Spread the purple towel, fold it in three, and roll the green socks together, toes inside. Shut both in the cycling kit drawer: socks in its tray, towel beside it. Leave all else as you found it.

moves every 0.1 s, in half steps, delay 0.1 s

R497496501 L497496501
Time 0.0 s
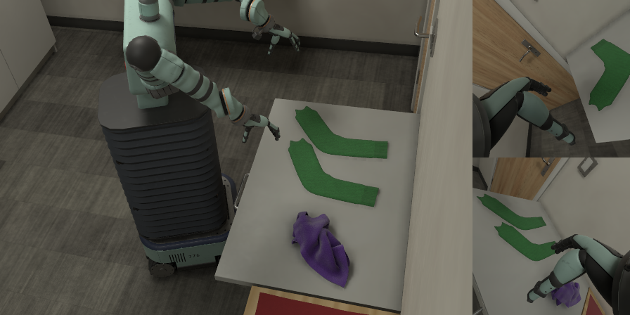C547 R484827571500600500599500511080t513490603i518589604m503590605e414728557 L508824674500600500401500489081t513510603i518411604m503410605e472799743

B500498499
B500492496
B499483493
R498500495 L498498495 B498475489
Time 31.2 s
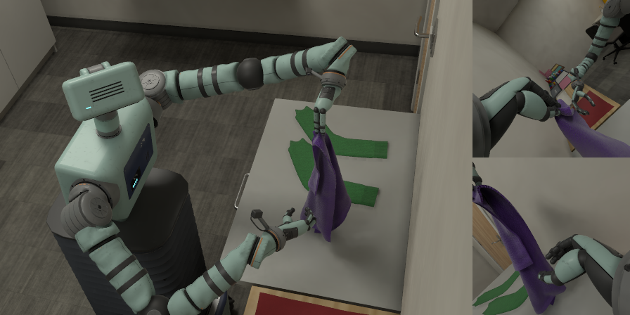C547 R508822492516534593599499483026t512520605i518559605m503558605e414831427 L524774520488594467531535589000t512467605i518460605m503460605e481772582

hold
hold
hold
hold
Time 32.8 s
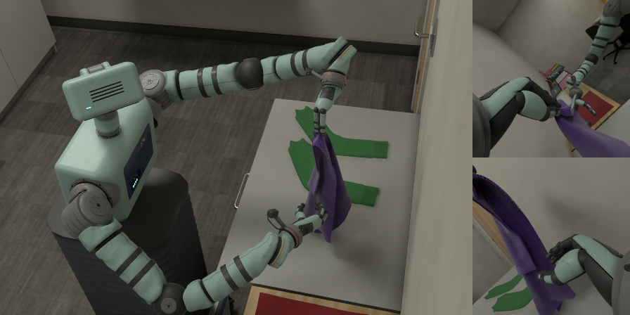C547 R518824500502530595600500498026t512520605i518559605m503558605e426829439 L525774520488594468531535589000t512467605i518460605m503459605e481772582

R509498535
R500496530
R493496527
R486496523
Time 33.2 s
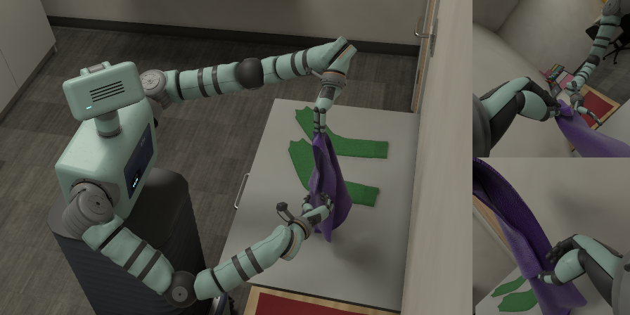C547 R520824507499530595600499501026t512520605i518559605m503558605e429829443 L524774520488594467531535588000t512467605i518460605m503459605e481772582

R485496520
R483496519
R483496519
R485498518
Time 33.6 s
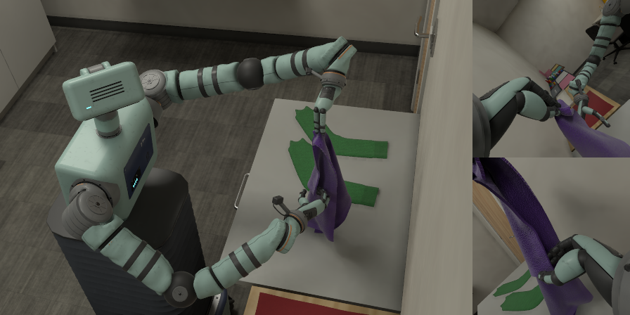C547 R518824511499530595600499501026t512520605i518559605m503558605e428830442 L525774520488594467531535588000t512467605i518460605m503459605e481772582

R490498511
R494496504
hold
hold
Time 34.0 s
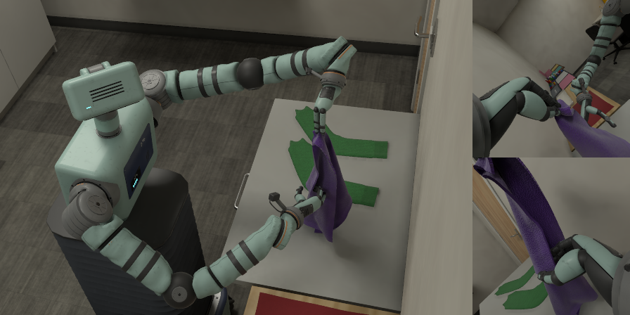C547 R516824514499530595600499501026t512520605i518559605m503558605e427830442 L524774520488594467531535588000t512467605i518460605m503459605e481772582

hold
hold
hold
hold
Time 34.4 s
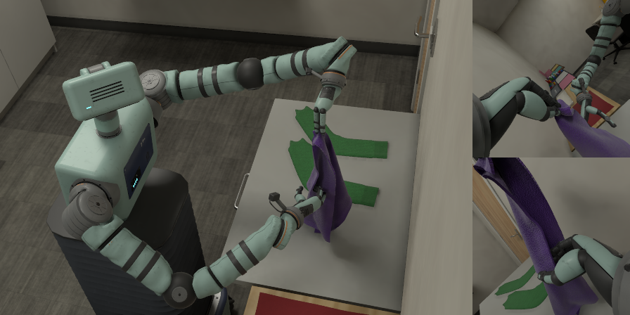C547 R516824514499530595600499501026t512520605i518559605m503558605e427830442 L524774520488594467531535588000t512467605i518460605m503459605e481772582

hold
hold
hold
hold
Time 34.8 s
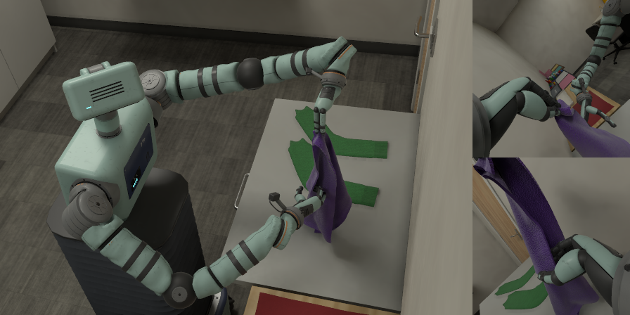C547 R516824514499530595600499501026t512520605i518559605m503558605e427830442 L524774520488594467531535588000t512467605i518460605m503459605e481772582

Li496522487
hold
hold
hold
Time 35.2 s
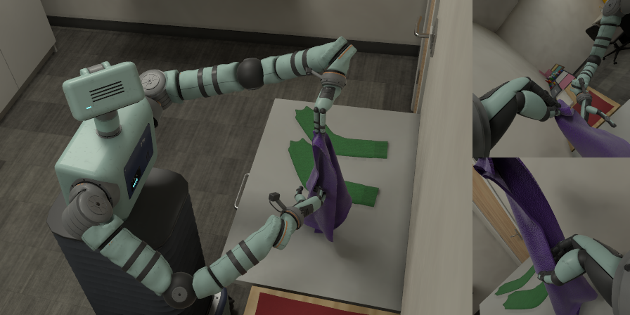C547 R516824514499530595600499501026t512520605i518559605m503558605e427830442 L524774520488594467531535588000t512467605i518460605m503459605e481772582

hold
hold
hold
hold
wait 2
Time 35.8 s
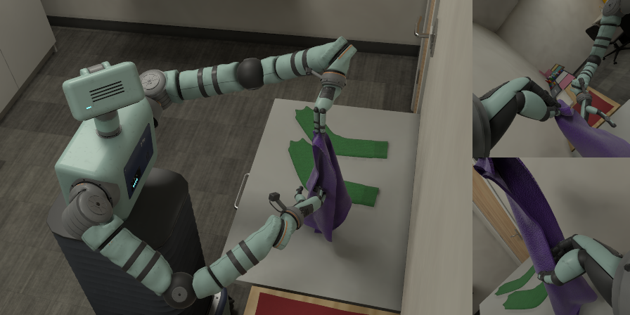C547 R516824514499530595600499501026t512520605i518559605m503558605e427830442 L524774520488594467531535588000t512467605i518460605m503459605e481772582

hold
hold
hold
R497494509
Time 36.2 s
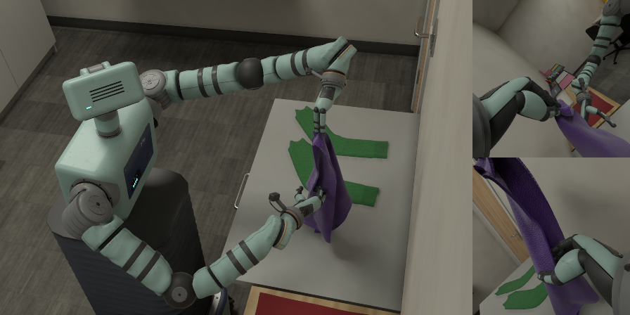C547 R516824514499530595600499501026t512520605i518559605m503558605e427830442 L524774520488594467531535588000t512467605i518460605m503459605e481772582

R496494518t500504500i500497500m500497500
R495496513t500507500i500495500m500495500
R496498507i500494500m500495500
Rt500505500i500494500m500495500
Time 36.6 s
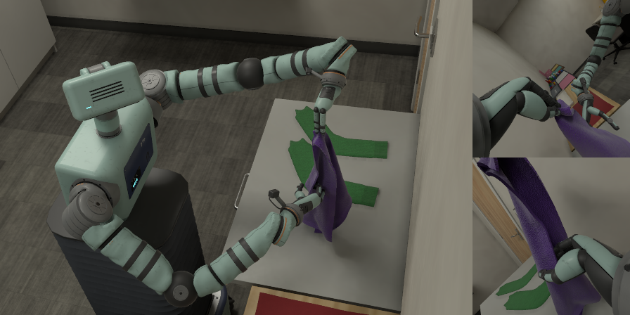C547 R516824516499530595600499501016t513525605i518554606m503554605e428830443 L525774520488594467531535588000t512467605i518460605m503459605e481772582

Rt500505500i500494500m500495500
Rt500505500i500494500m500495500
Rt500505500i500494500m500495500
Rt500505500i500494500m500495500
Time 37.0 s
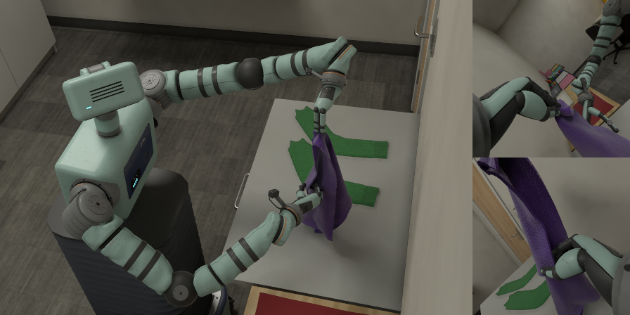C547 R516824516499530595600499501006t513530605i518548606m504549605e428830443 L524774520488594467531535588000t512467605i518460605m503459605e481772582

Rt500505500i500493499m500495500
R498496499t500506500i500493498m500495500
Rt500508499i500493498m500494500
Rt500504499i499495499m500493499
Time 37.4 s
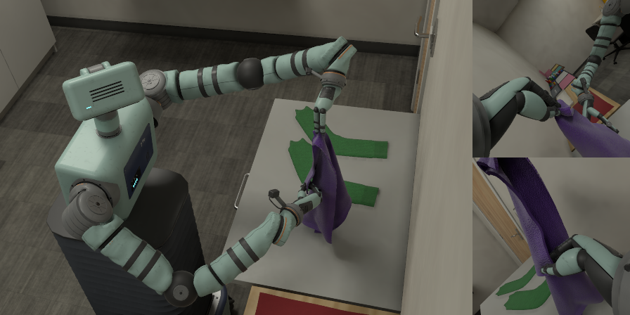C547 R516824516499530595600499501000t512532606i518544606m503545606e428830443 L524774520488594467531535588000t512467605i518460605m503459605e481772582

Rt501512497i499493498m500496498
Rt502526491i498485494m501492495
Rt504538482i497479489m501488492
Rt505540480i498476487m501486492
